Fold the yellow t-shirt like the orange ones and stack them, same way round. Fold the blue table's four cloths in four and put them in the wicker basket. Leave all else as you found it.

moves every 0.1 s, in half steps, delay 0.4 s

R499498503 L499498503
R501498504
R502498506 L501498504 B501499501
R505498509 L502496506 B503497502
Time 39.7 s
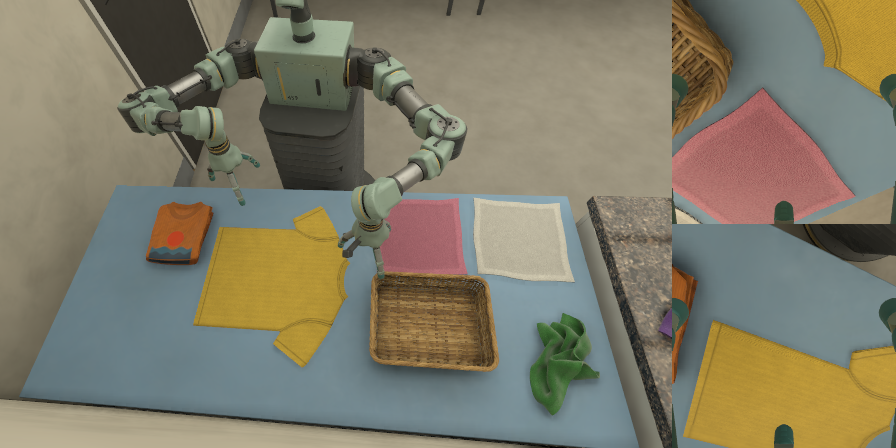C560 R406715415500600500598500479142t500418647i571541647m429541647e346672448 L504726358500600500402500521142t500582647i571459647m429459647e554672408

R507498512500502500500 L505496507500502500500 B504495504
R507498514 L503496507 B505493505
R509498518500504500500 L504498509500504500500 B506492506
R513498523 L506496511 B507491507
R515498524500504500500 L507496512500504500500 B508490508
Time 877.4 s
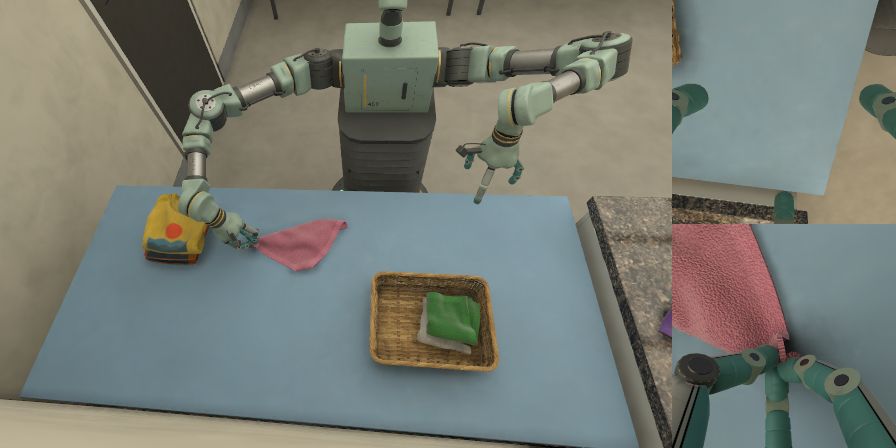C560 R411749378537593497407536491003t500487645i497504644m489500644e394675449 L581697390499600493450506587120t500568646i559466646m441466646e642641433

R548496486 B495482499
R549496488 B496481500
R548498486 B496481500
R548498486 B495481500
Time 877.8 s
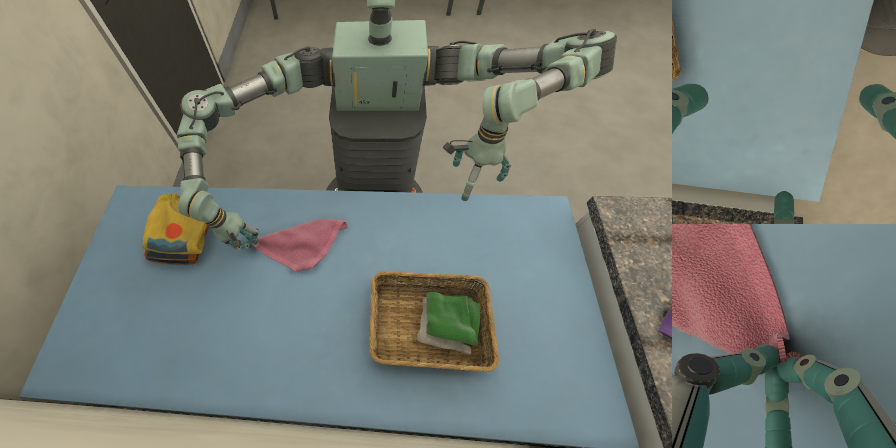C560 R411749379537593497407536491003t500487645i497504644m489500644e388675449 L574697392499600493450506587120t500568646i559466646m441466646e635641435

R548496486 B495481500
R551496487 B495481500
R549496488 B495481500
R548498486 B495482500
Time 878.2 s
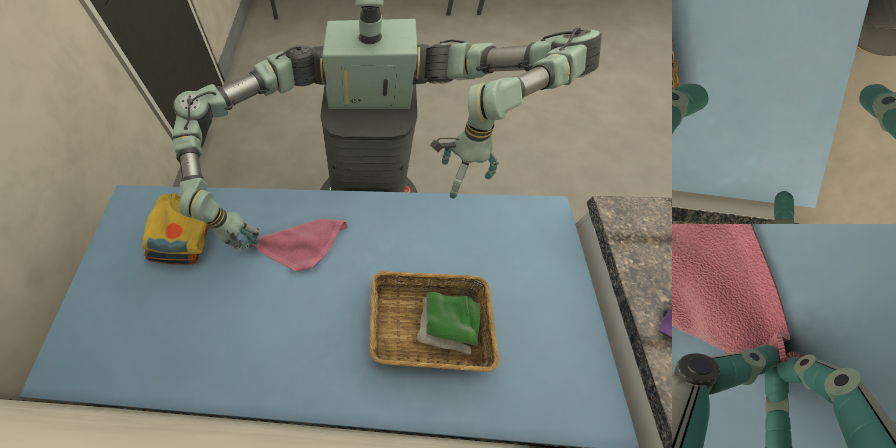C560 R411749379537593497407536492003t500487645i497504644m489500644e383675449 L567697395499600493450506587120t500568646i559466646m441466646e627641438

R548498486 B495482500
R548498486 B496482500
R548498486 B496482500
R546496487 B496482500
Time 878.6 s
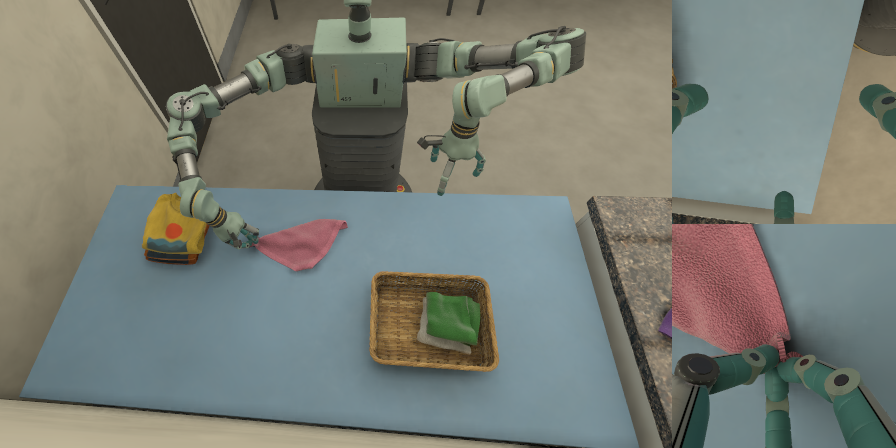C560 R412749379537593497407536492003t500487645i497504644m489500644e378675448 L560697398499600493450506587120t500568646i559466646m441466646e620641440

R546496487 B495482499
R547496489499498498500 B495482500
R544496488 B495483500
R544496488 B496483500
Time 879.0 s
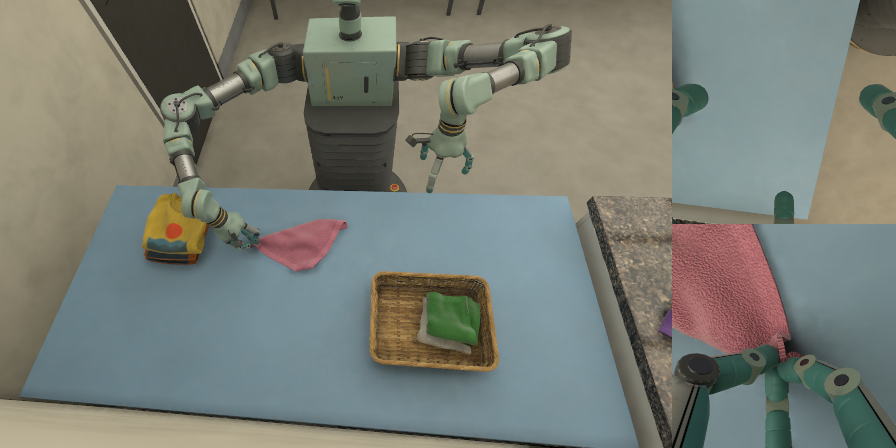C560 R412749378537593497407536492003t500487645i497504644m489500644e374675447 L553697400499600493450506587120t500568646i559466646m441466646e613641443

R543496488500500500500 B496483500
R543498488e528498472 B496483500
R541498489e527498475 B496484500
R541498489e529496474 B496485499
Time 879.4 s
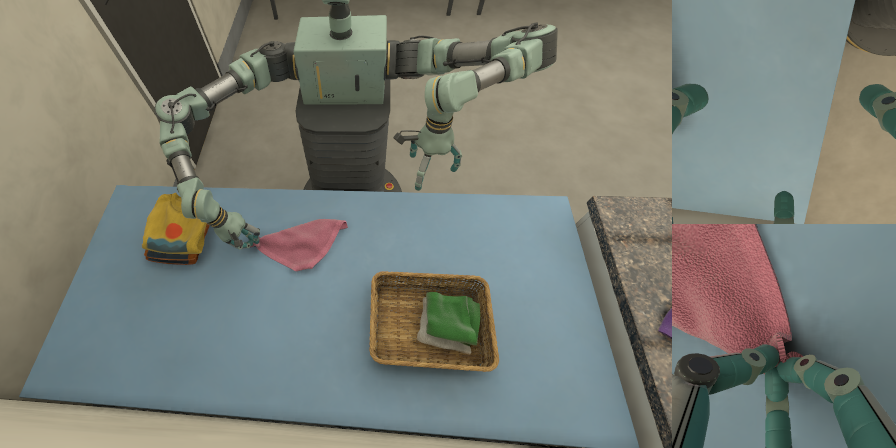C560 R412749379537593497408537491003t500487645i497504644m489500644e370675446 L546697403499600493450506587120t500568646i559466646m441466646e606641445

R539496490 B496485500
R539498490 B496485500
R537496490 B497485500
R535498491 B497486500
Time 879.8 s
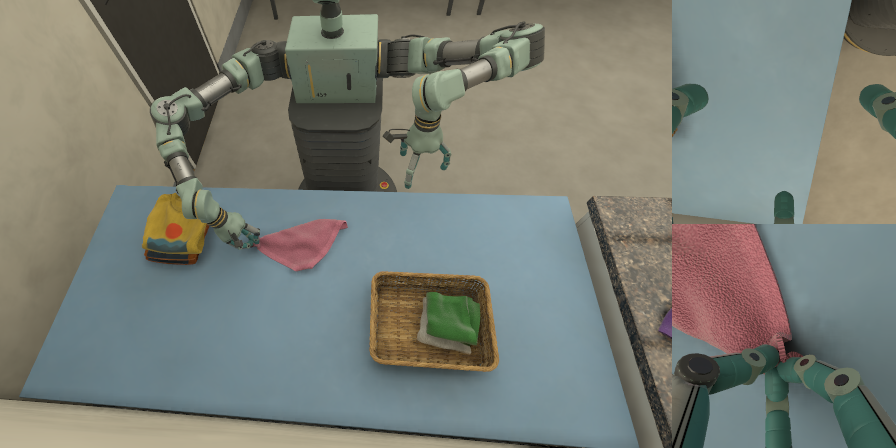C560 R412749379537593497407537491003t500487645i497504644m489500644e367675445 L539697404499600493450506587120t500568646i559466646m441466646e600641447

R534498489 B497487500
R535498491 B496487500
R533496492 B496488500
R532496494 B497488500
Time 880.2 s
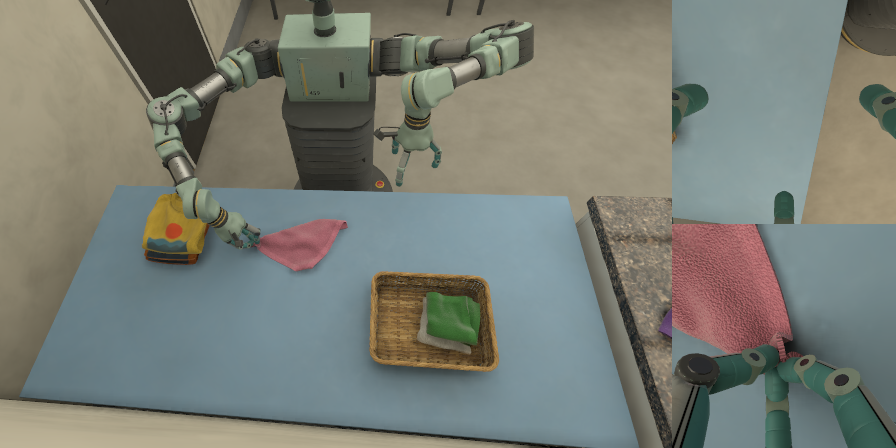C560 R413749379537593497407537491003t500487645i497504644m489500644e365674443 L534697407499600493451506587120t500568646i559466646m441466646e594641449

R529496493 B497489500
R529498491 B497489500
R527498492 B497490500
R526496495 B498490500
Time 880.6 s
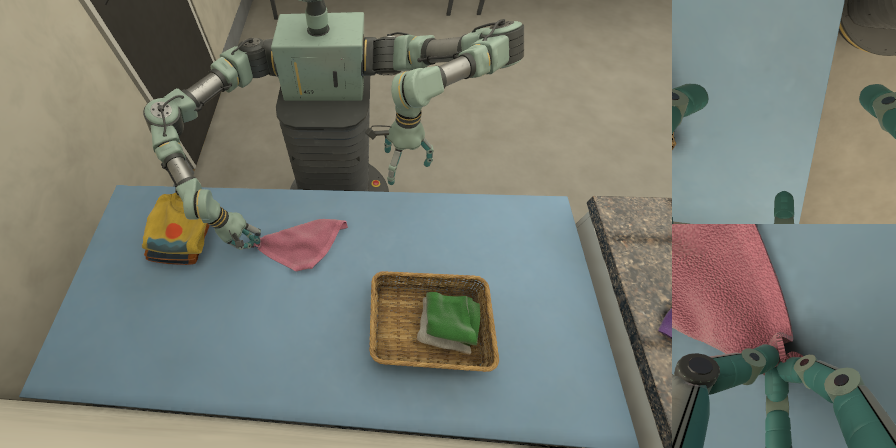C560 R413749378537593497407537491003t500487645i497504644m489500644e363675443 L529697408499600493450506587120t500568646i559466646m441466646e589641451

R524496495 B498491500
R522498496 B498491500
R520498497 B498492500
R518498496 B498493500
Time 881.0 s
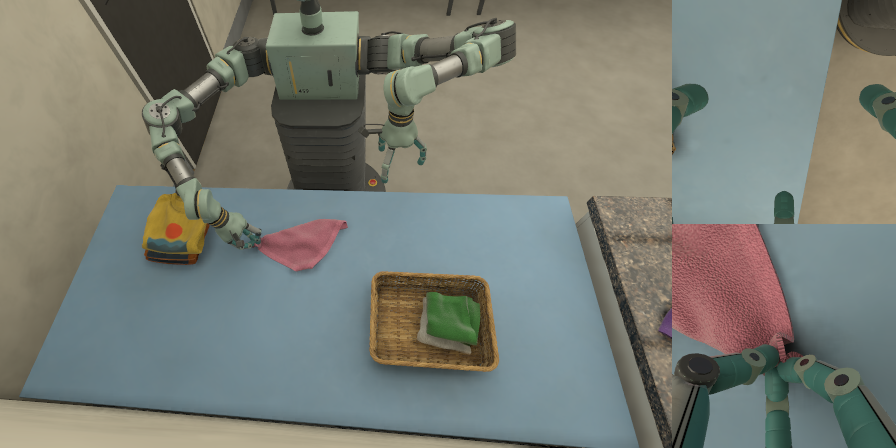C560 R414749378537593497407537491003t500487645i497504644m489500644e362675442 L524697410499600493450506587120t500568646i559466646m441466646e585641452

R516498496 B498494500
R516496496 B499494500
R516496498 B499495500
R512498498 B499496500
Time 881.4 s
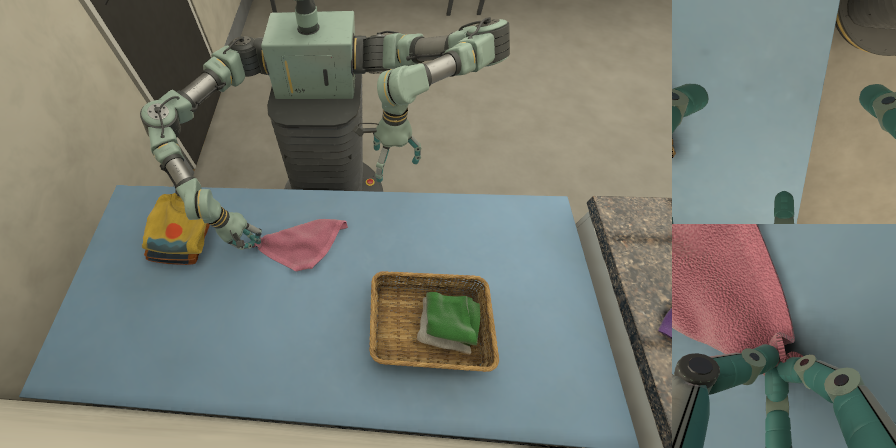C560 R414749378537593497407537491003t500487645i497504644m489500644e361675441 L521697411499600493450506587120t500568646i559466646m441466646e581641454

R510498498 B499496499
R509496501
B499497500
R504498500
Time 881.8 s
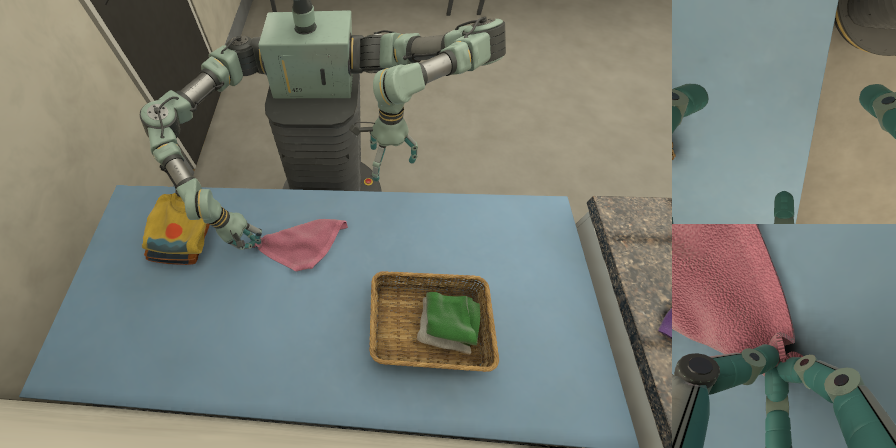C560 R414749378537593497407537491003t500487645i497504644m489500644e360675441 L519697412499600493450506587120t500568646i559466646m441466646e579640454

hold
hold
hold
hold
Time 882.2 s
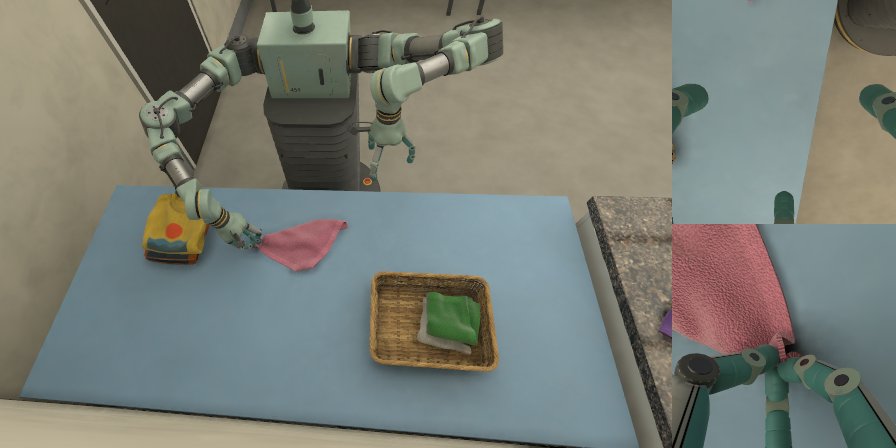C560 R414749378537593497407537491003t500487645i497504644m489500644e360675441 L518697412499600493451506587120t500568646i559466646m441466646e578641455

hold
hold
L490502495500494500500t500492500i494503500m506503500
L482506485500488500500t500486500i489506500m511506500
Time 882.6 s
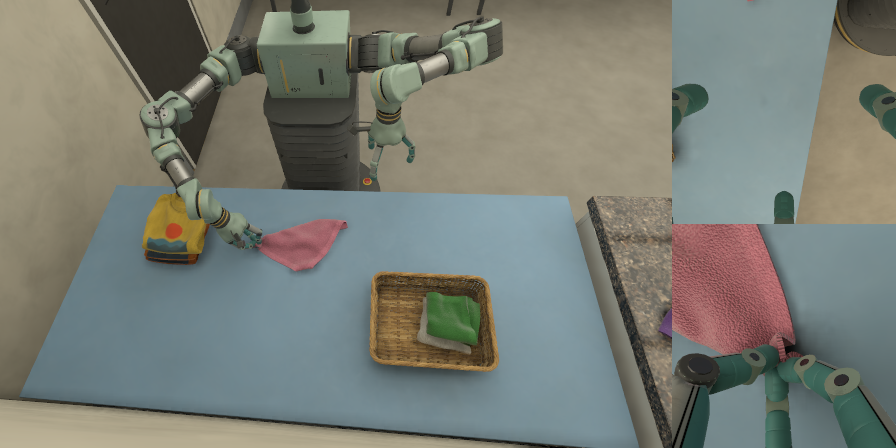C560 R414749378537593497407537491003t500487645i497504644m489500644e360675440 L518697412499600493451506587120t500568646i559466646m441466646e577641455

L469512475501480502500i489506500m511506500
L463514469501474502500i489506500m511506500
L458518467501470502500i489506500m511506500
L454520464501468502500t500498500i489506500m511506500
L450524459501464502500t500495500i489506500m510506500
L447526456499462503500t500492500i490506500m510506500
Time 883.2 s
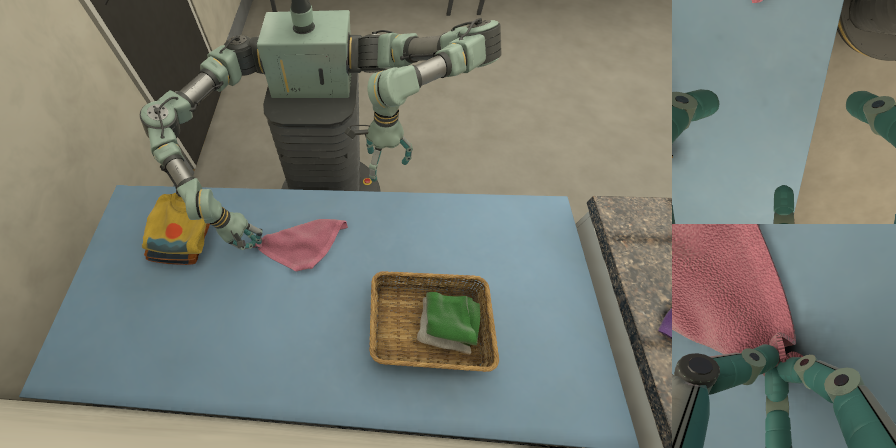C560 R414749378537593497407537491003t500487645i497504644m489500644e360675440 L516698410499600493446506584099t500556646i550471646m450471646e575640453

L444528453499458503500t500490500i490506500m510506500
L441530452499456503500t500488500i491506500m510506500
L439532450501454502500t500488500i496503500m504503500
L438534449501454504500t500488500i496502500m504502500
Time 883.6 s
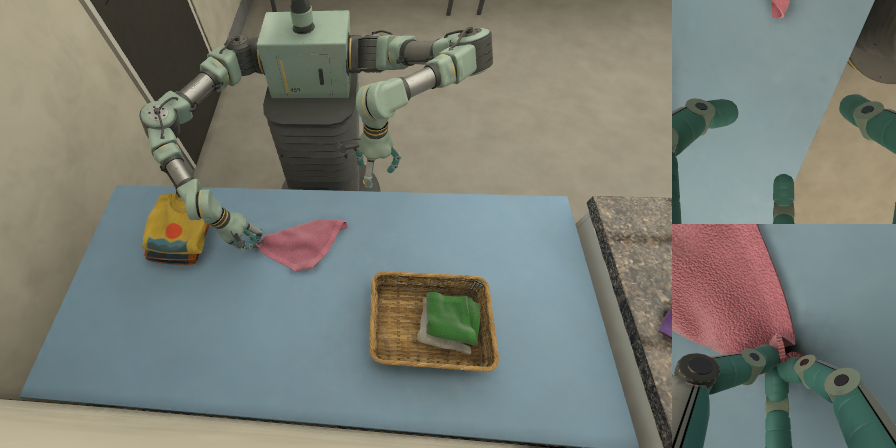C560 R414749378537593497407537491003t500487645i497504644m489500644e360675440 L509701404499600494433504574078t500552646i538478646m462478646e569641446

L435536447501452504500t500497500i495503499m505503499
L435538447500450504500t500488496i481511493m519511493
L434538448499450503500t500498499i498501499m503501499
L434540448499448503500t500486496i487507494m513508494
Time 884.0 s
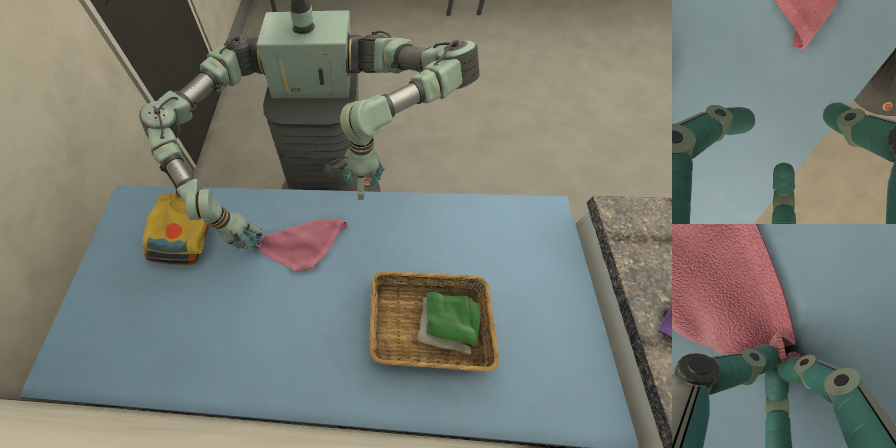C560 R414749378537593497407537491003t500487645i497504644m489500644e360675441 L500706396500600494417503556053t500539646i528484646m472484646e559644438

L434540450501448502500t500502503i509495504m490495504
L434542450501448504500t500503502
L437542451501448502500i510494504
L437542453501450502500
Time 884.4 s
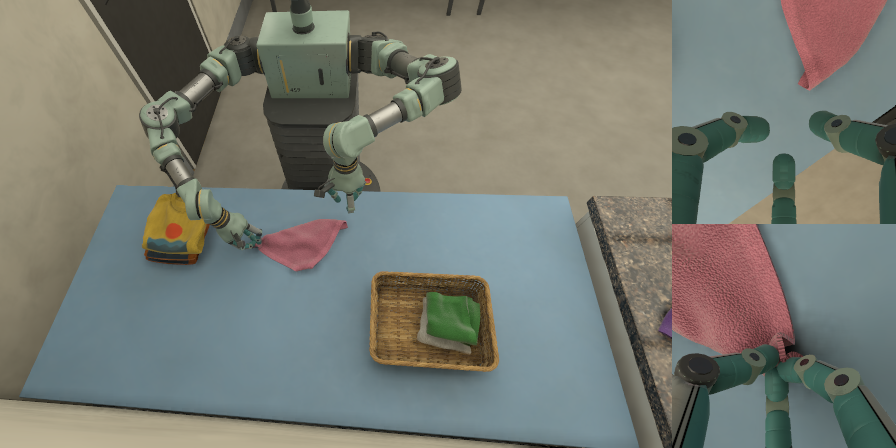C560 R414749378537593497407537491003t500487645i497504644m489500644e360675441 L489713388500600495405501531028t500528644i517490643m484490643e548648430

L438542455503450501500
L440542459503452501500
L442542460503452501500
L445542463501454502500
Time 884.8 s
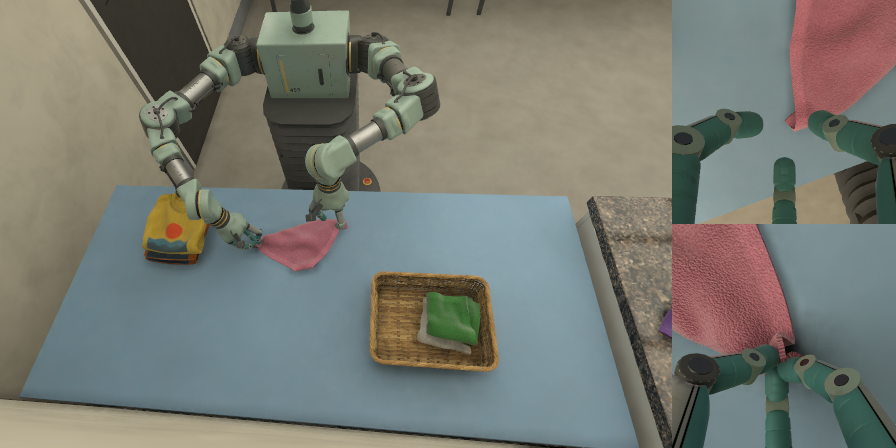C560 R414749378537593497407537491003t500487645i497504644m489500644e360675441 L479720379500600496400500503041t500530646i524486646m475486647e535653424

L448540464501456502500
L451540467501458502500
L455536470501460502500
L460534472500464500500
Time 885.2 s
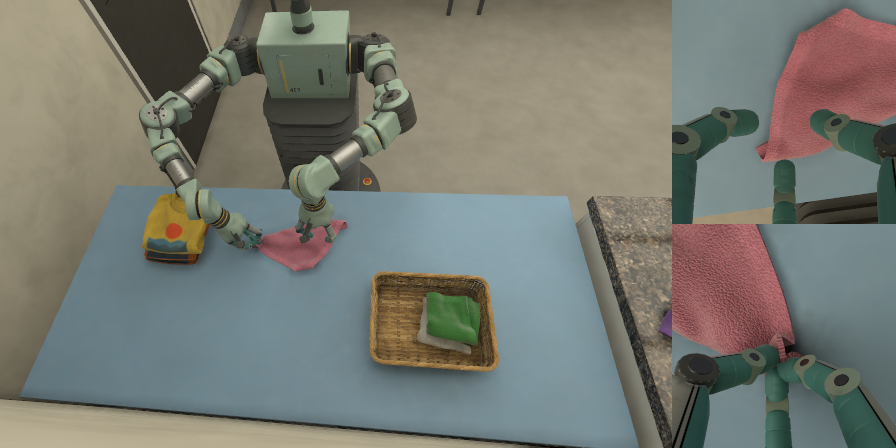C560 R414749378537593497407537491003t500487645i497504644m489500644e360675441 L470726373501600498402500479044t500530646i526485647m474486647e521660420

L464532477500466500500
L466528478500470500500
L472526483501474502500
L476520488501478502500
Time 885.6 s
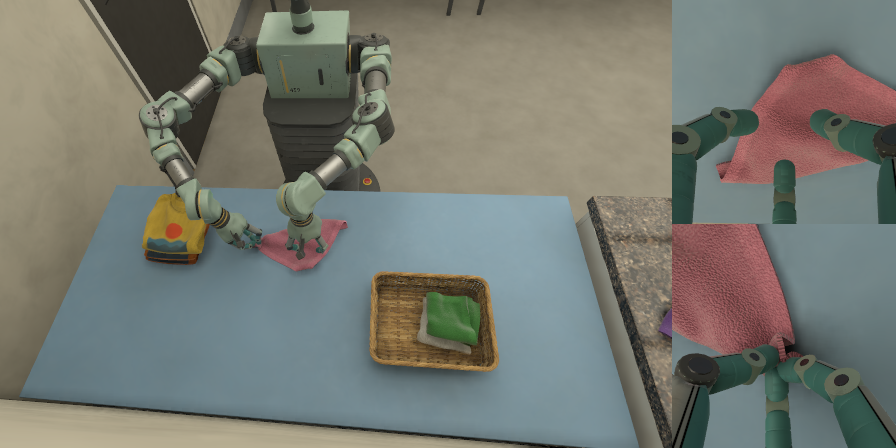C560 R414749378537593497407537491003t500487645i497504644m489500644e360675441 L460733366500600499411500454044t500530646i526485647m474486647e508667419

L485512495
L494506500500492500500
hold
hold
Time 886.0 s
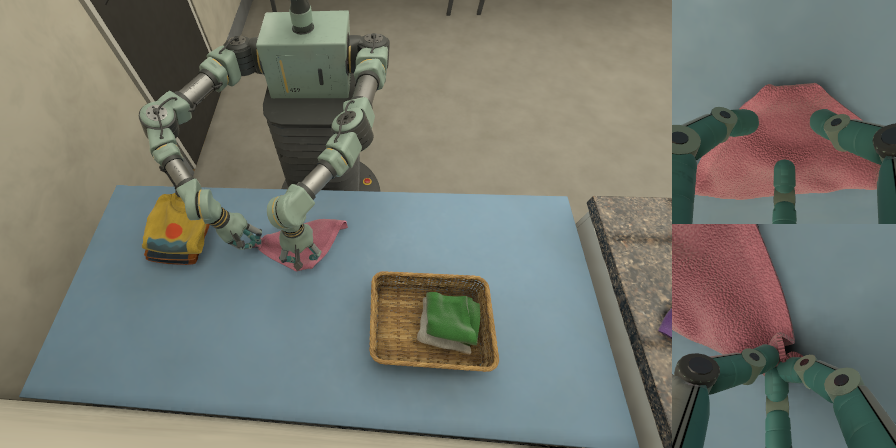C560 R414749378537593497407537491003t500487645i497504644m489500644e360675441 L454739361500600500421500439044t500530646i526485647m474486647e495674420

hold
hold
hold
hold
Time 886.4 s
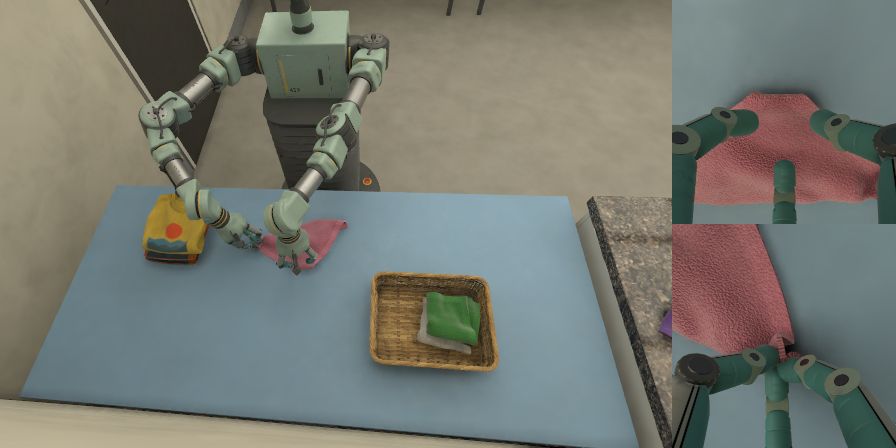C560 R414749378537593497408537491003t500487645i497504644m489500644e360675441 L452741360500600501425500434044t500530646i526485647m474486647e485679423

hold
L504500511
L506502511
L506504511
L505506509
L505508509
L505508509
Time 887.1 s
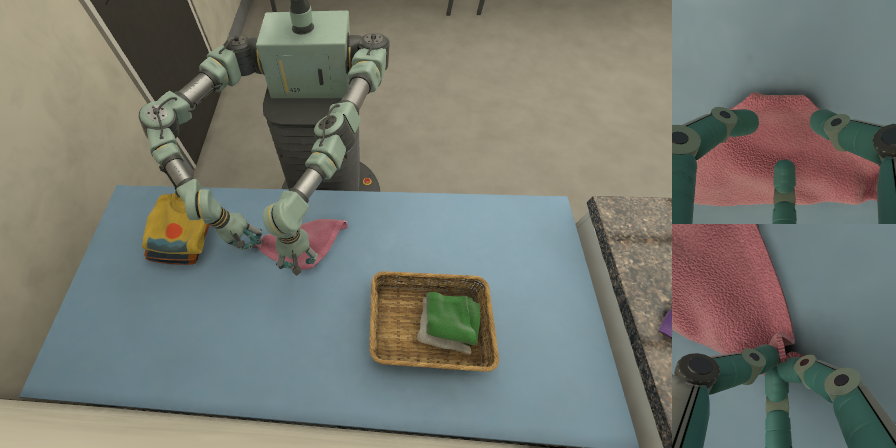C560 R414749378537593497408537491003t500487645i497504644m489500644e360675441 L452741360500600500425500434044t500530646i526485647m474486647e484679423

L505506509
L505506509
hold
hold
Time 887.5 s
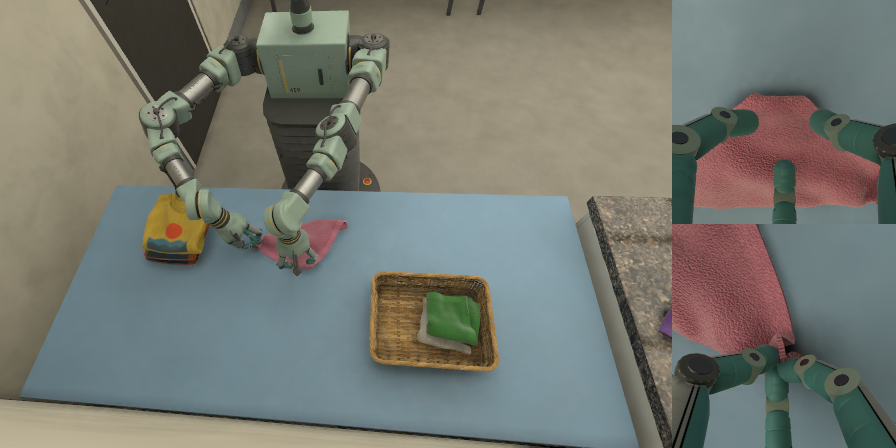C560 R414749378537593497407537491003t500487645i497504644m489500644e360675441 L452742360500600501425500434044t500530646i526485647m474486647e485679422

hold
hold
Lt500496500i496503500m505502500
hold
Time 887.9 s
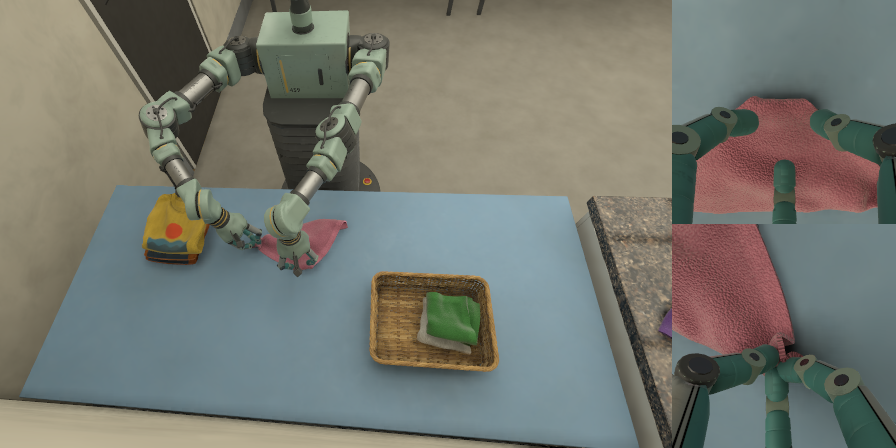C560 R414749378537593497408537491003t500487645i497504644m489500644e360675441 L452744360500600500425500434044t500530646i526485647m474486647e485680422

Lt500496500i496503500m505503500
Lt500496500i495502500m505503500
Lt500496500i495502500m505503500
Lt500496500i495502500m505503500
Lt500496500i496503500m505503499
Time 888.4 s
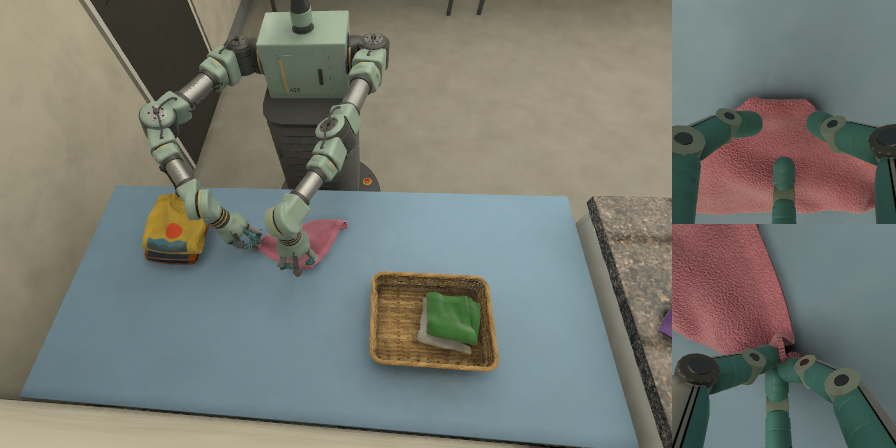C560 R414749378537593497408537491003t500487645i497504644m489500644e360675441 L452744360500600500425500434037t500527646i523487647m478487647e485680423

Lt500496500i496503500m505503499
Lt500496500i496503500m505503500
Lt500496500i495503500m504502500
Lt500496500i495503500m504502500
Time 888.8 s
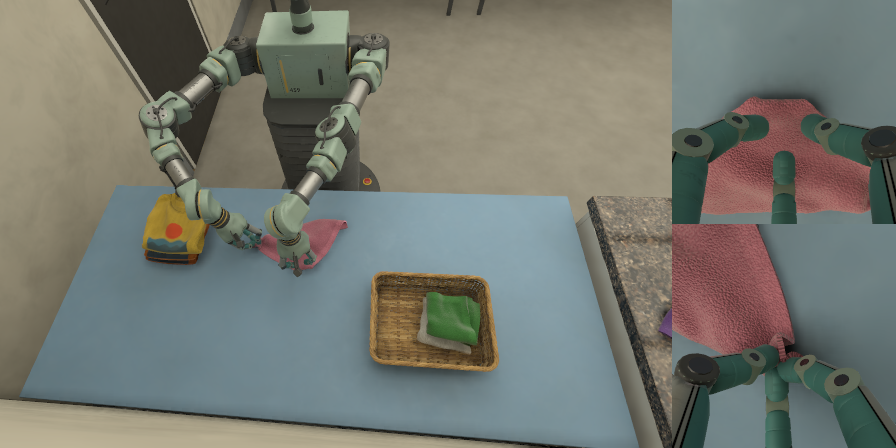C560 R414749378537593497408537491003t500487645i497504644m489500644e360675441 L452744360500600500425500434026t500523646i518489647m483490647e485680423

Lt500496500i495503500m505503500
Lt500496500i495503500
Lt500495500i495503500m505503500
Lt500495500i495503499m505503499
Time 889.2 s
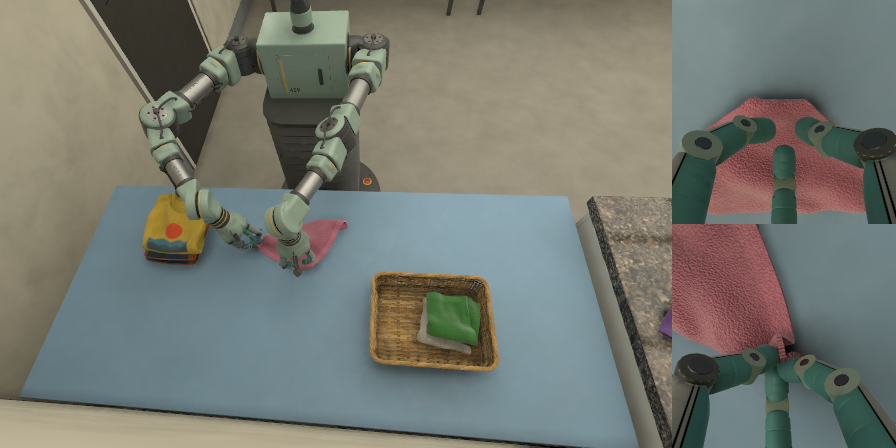C560 R414749378537593497408537491003t500487645i497504644m489500644e360675441 L452744360500600500425500434015t500518646i513493647m488493647e485680423

Lt500495500i495503499
L504500509t500495500
L504502509t500495500
L504504509t500494499i497501499m503501499
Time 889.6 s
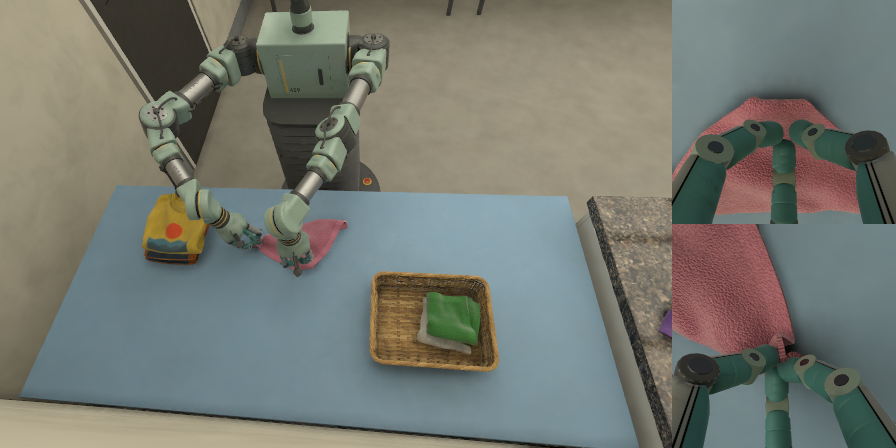C560 R414749378537593497408537491003t500487645i497504644m489500644e360675441 L452744360500600500425500434004t500512646i508496647m493496647e485680423

L506506511t500496498i493504497m506503497
L506506511t500496497i492504496m507504496
L506506511
L505506509i493504496
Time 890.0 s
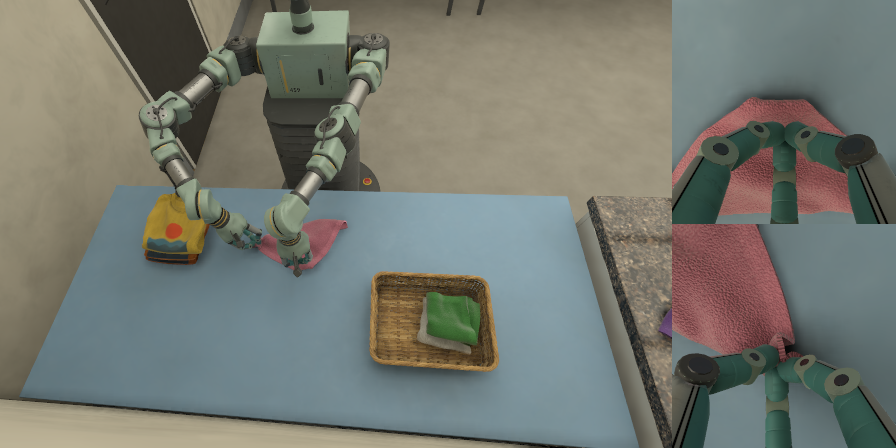C560 R414749378537593497408537491003t500487645i497504644m489500644e360675441 L452744360500600500425500434000t500508647i507496648m493496647e484681423

L505506509m507504497
L505506509
L505506509
L505506509i494504496
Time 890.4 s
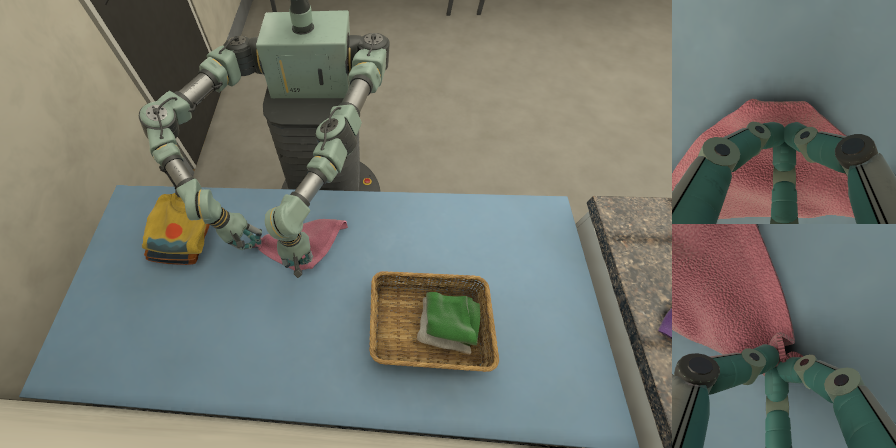C560 R414749378537593497407537491003t500487645i497504644m489500644e360675441 L452745360500600501425500434000t500508647i506497648m493497647e485681422

L504506509
L504504509t500495498m506503496
L504504509
L505504509
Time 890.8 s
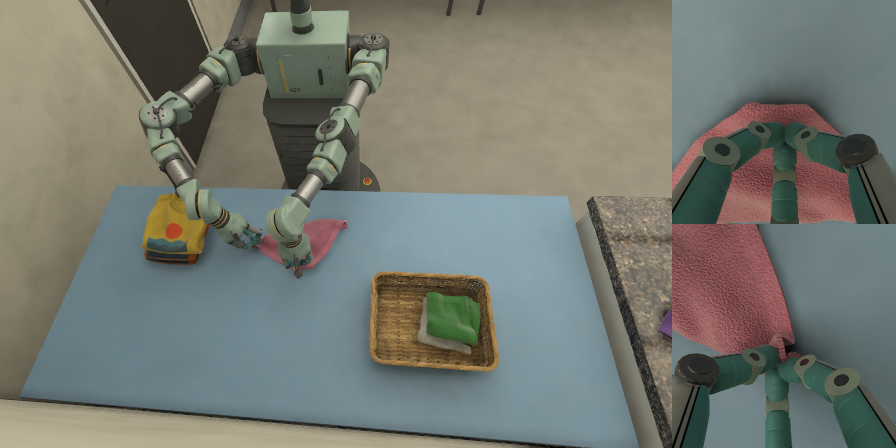C560 R414749378537593497408537491003t500487645i497504644m489500644e360675441 L452747360500600501425500434000t500508647i506497648m494497648e485682423

L505506509
L506506511
L506506511
Lm506503497
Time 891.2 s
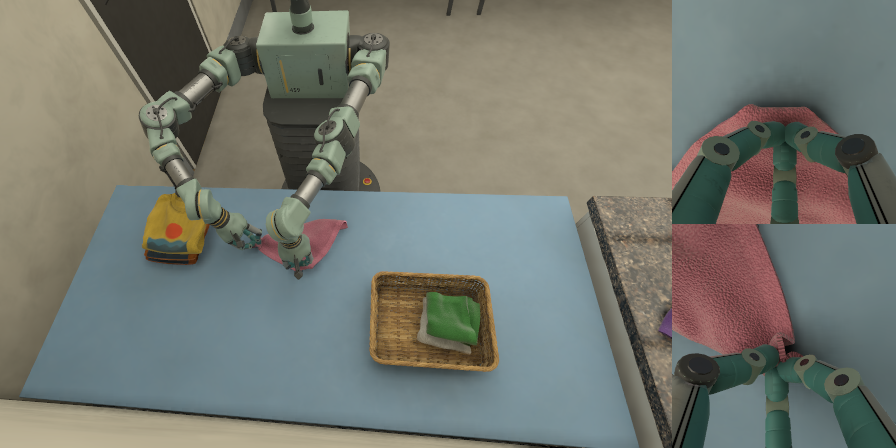C560 R414749378537593497408537491003t500487645i497504644m489500644e360675441 L452748360500600500425500434000t500508647i506497647m494497647e484683423

Lt500485491i480511486m520511486
Lt500474482i467518470m532518471
Lt500469476i462521460m537521461
Li462521461m537521462
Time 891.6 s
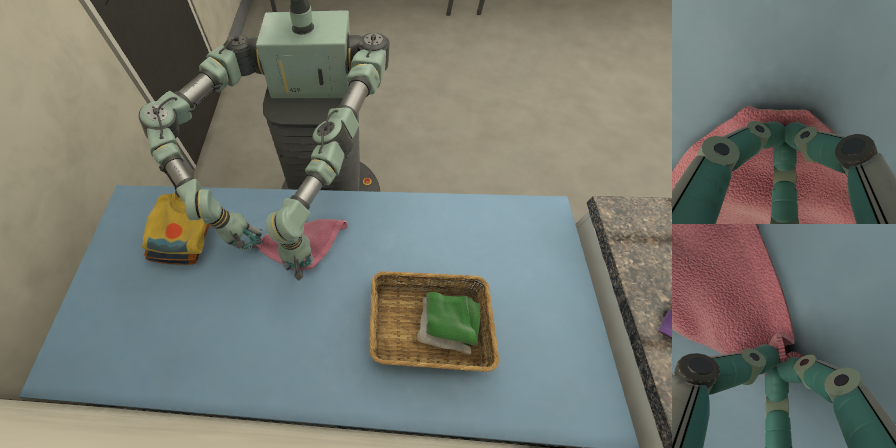C560 R414749378537593497408537491003t500487645i497504644m489500644e360675441 L452750360500600501425501434000t500508647i506497647m494497647e483685423

Lt500470478
Lt500471478i463521462m536520463
L507496508498502501500t500482487i474515476m526514477
L510492505496502500500t500505497i499500494m501500494
L513490501492504501500t500519501i519489500m481489500
L515486499492506501500t500521502i521487501m479487501
L516488498493506503500t500518503
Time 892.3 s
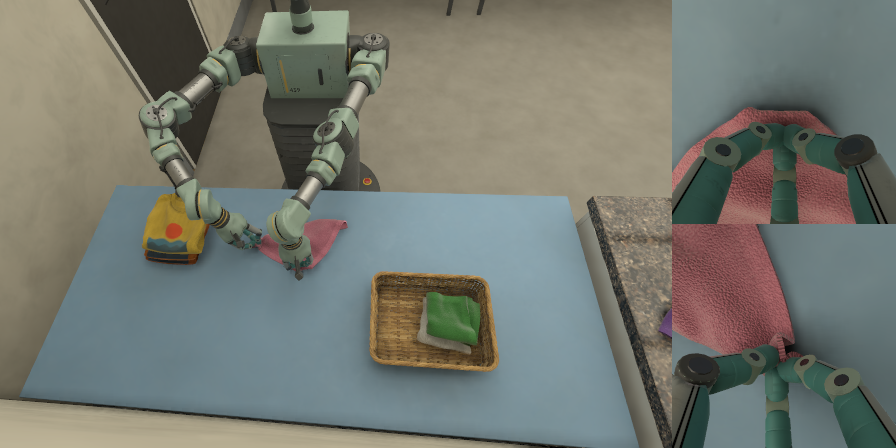C560 R414749378537593497408537491003t500487645i497504644m489500644e360675441 L452750360500600501425500434000t500506646i505498647m495498646e483685423

L513488500493506503500
L509492501
L506494504i501499500m499499500
hold
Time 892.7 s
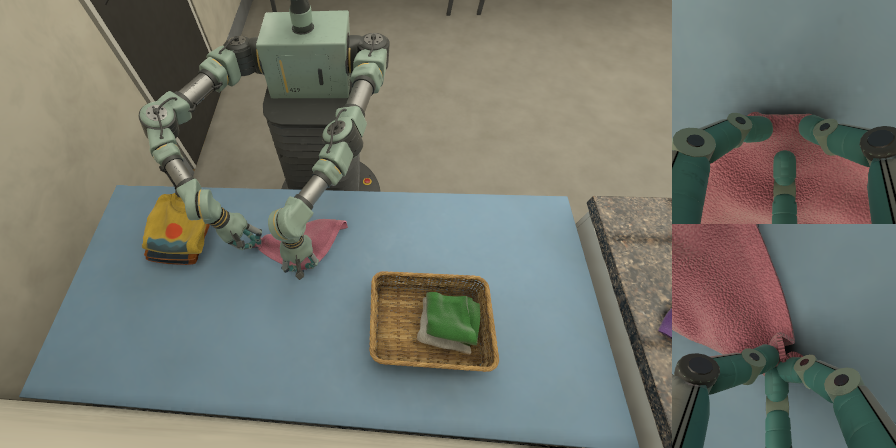C560 R414749378537593497408537491003t500487645i497504644m489500644e360675441 L453749359500600497424498436031t500525646i520489646m480489646e490682421

hold
hold
hold
hold
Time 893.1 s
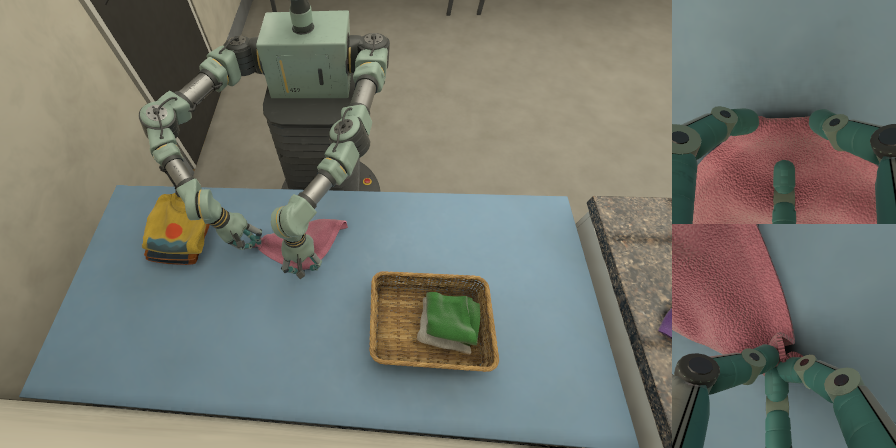C560 R414749378537593497408537491003t500487645i497504644m489500644e360675441 L454748358499600494422496437044t500530647i526485647m474485647e494680420

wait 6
L507496508
hold
hold
hold
hold
L502502506
L502508506
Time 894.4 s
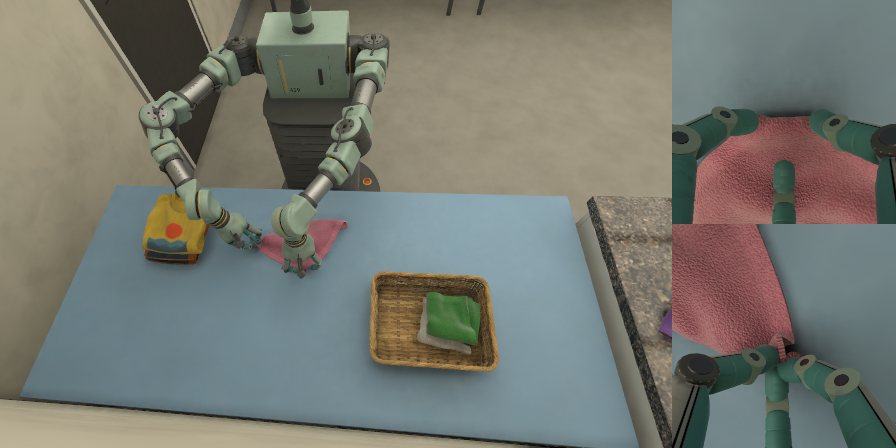C560 R414749378537593497408537491003t500487645i497504644m489500644e360675441 L454748358499600494422496437044t500530647i526485647m474485647e495680419

L501516504499502498500
L501520504
L501522502
L501518504502500499500
L503512503
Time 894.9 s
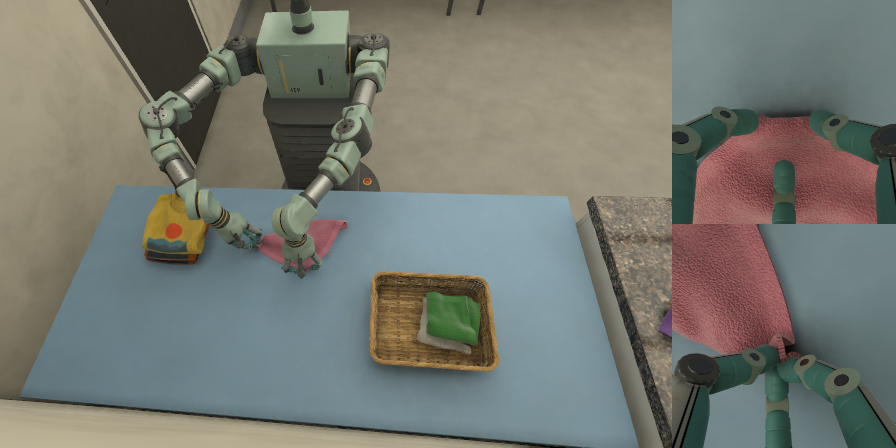C560 R414749378537593497408537491003t500487645i497504644m489500644e360675441 L454748358499600494422496437044t500530647i526485647m474485647e495680419

hold
hold
hold
hold
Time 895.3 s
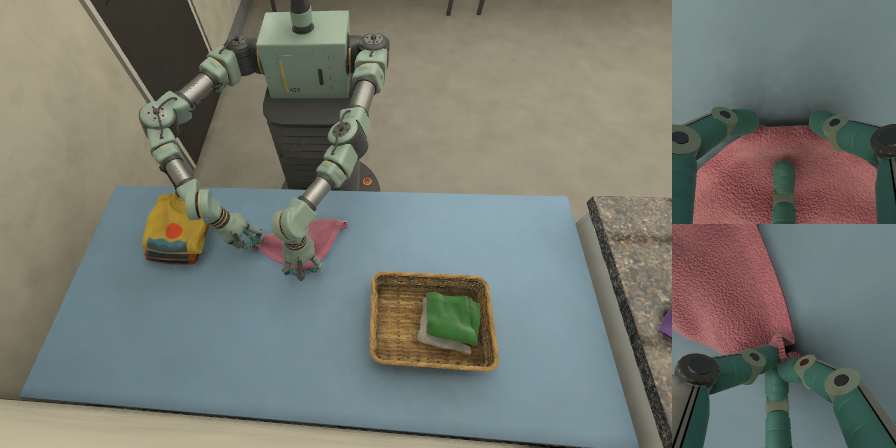C560 R414749378537593497408537491003t500487645i497504644m489500644e360675441 L454752357500600494422496438044t500530647i526485647m474485647e492683420

L503498507
L503500507
L503504507
L505506507
L505506507
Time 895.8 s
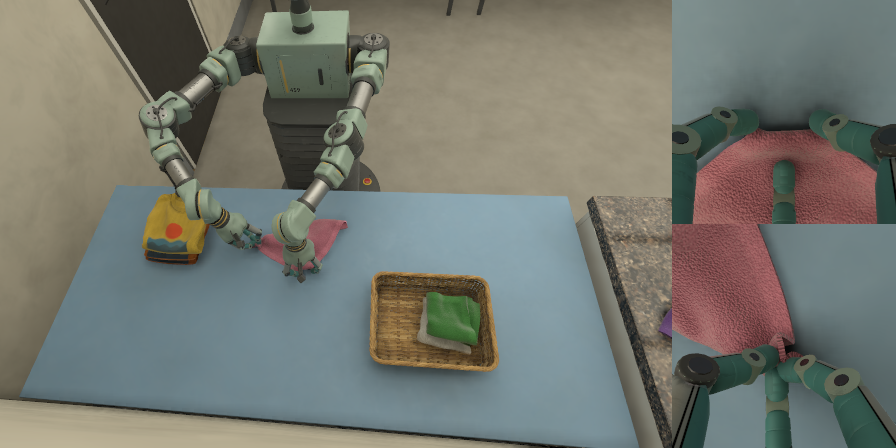C560 R414749378537593497407537491003t500487645i497504644m489500644e360675441 L454753357500600495422497438044t500530647i526485647m474485647e490684421

L505506507
hold
L505504507
hold
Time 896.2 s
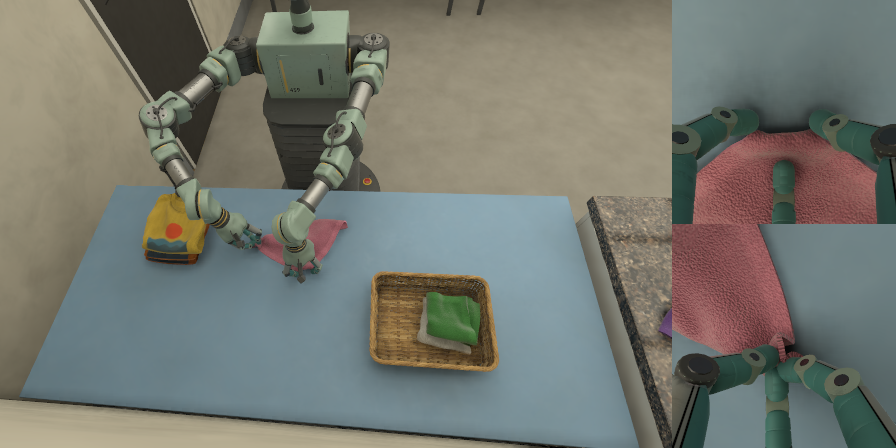C560 R414749378537593497408537491003t500487645i497504644m489500644e360675441 L454754357500600495422497438044t500530647i526485647m474485646e490685421

Lm499499502
hold
L504502505m498499502
hold
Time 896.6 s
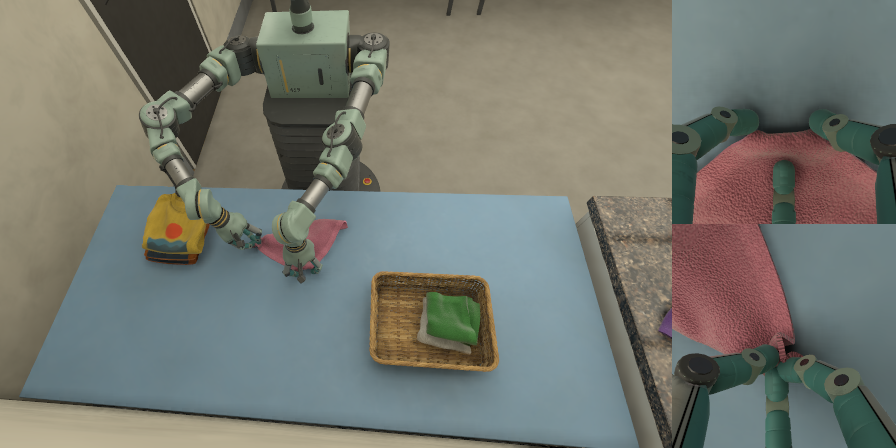C560 R414749378537593497408537491003t500487645i497504644m489500644e360675441 L454754357500600496422497438043t500530647i526485647m475485646e489685421

hold
Lt500495500i496502500m502501501
Lt500494500i495503500m504502501
Lt500494500
Lt500494499i495503499m504502500
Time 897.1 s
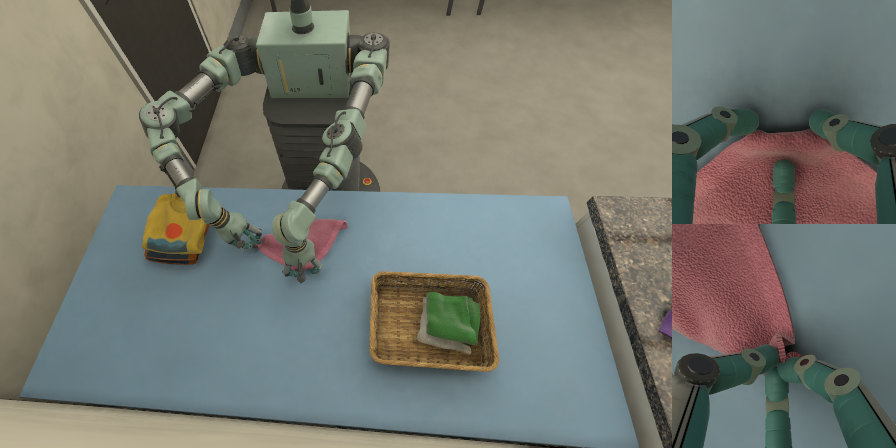C560 R414749378537593497408537491003t500487645i497504644m489500644e360675441 L454754357500600496422497438043t500530647i526485647m475485646e489685421

Lt500494500i495503500m504503500
Lt500494500i495503500m504502500
Lt500495500i496502500m503502500
Lt500494500i495503500m503502501
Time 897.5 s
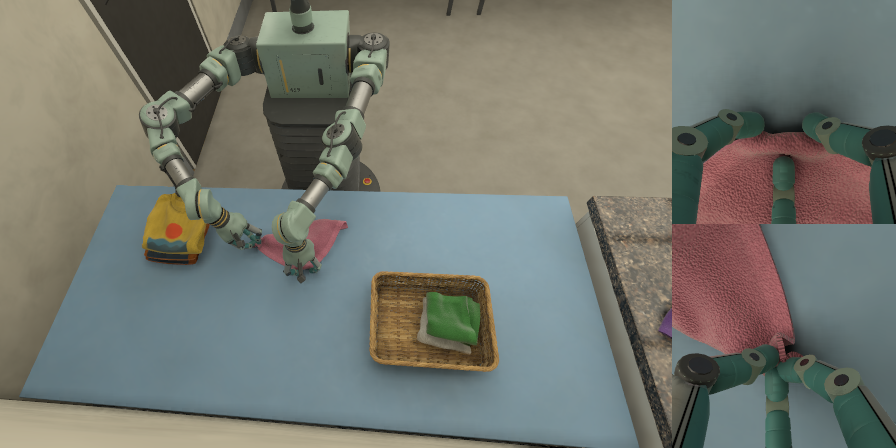C560 R414749378537593497408537491003t500487645i497504644m489500644e360675441 L454754358500600496422497438033t500524647i522488647m478487646e489685421

Lt500494500i495503500m503502501
Lt500495500i495503500
Lt500494500i495503500m504502501
Lt500494500i494502500m499500500
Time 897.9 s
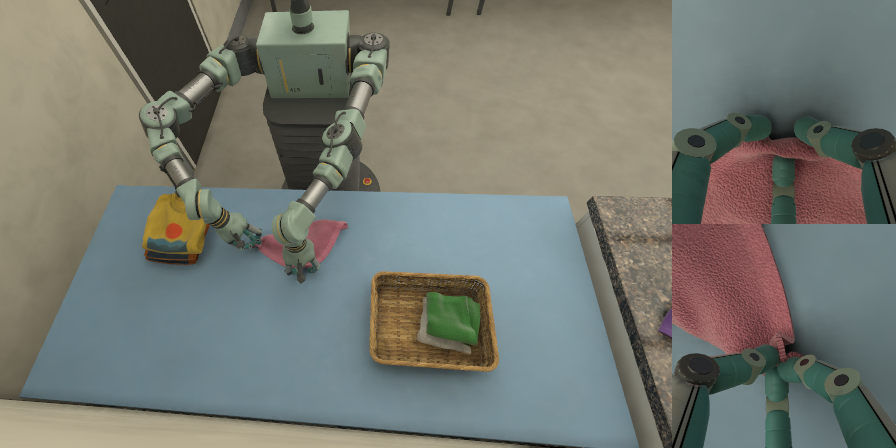C560 R414749378537593497408537491003t500487645i497504644m489500644e360675441 L454754357500600496422497438022t500517647i517491647m482489646e489685421

Lt500494500i494502500m499500500
Lt500494499i494502499
Lt500493499i494503499
L505502507t500493499i494503499
